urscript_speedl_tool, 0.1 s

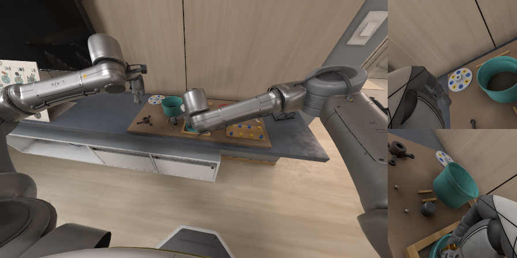R -22 433 469, 13 99 11, -36 -5 93, 0, tips 17 41 133, 17 62 135, 7 48 68, -11 47 61. L -231 314 502, 0 100 0, 10 0 -99, 36, tips 13 -14 126, 16 -87 128, 7 -47 80, -11 -43 71. Base. Head 9 45. Camera 484, 0 71 70, 100 0 0

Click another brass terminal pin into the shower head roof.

speedl(in_tool([0.000, 0.000, 0.000, 0.00, 0.00, 0.00]), a=5) # right
rq_move(255) # right
set_thumb([0.000, 0.000, 0.000]) # right
set_index([0.000, 0.000, 0.000]) # right
set_middle([0.000, 0.000, 0.000]) # right
set_ring([0.000, 0.000, 0.000]) # right
speedl(in_tool([0.000, 0.000, 0.000, 0.00, -0.04, 0.00]), a=5) # left
rq_move(165) # left
set_thumb([0.000, 0.000, 0.000]) # left
set_index([0.000, 0.000, 0.000]) # left
set_middle([0.000, 0.000, 0.000]) # left
set_ring([0.000, 0.000, 0.000]) # left
set_base([0.000, 0.000, 0.00])
set_head([0.00, 0.00])
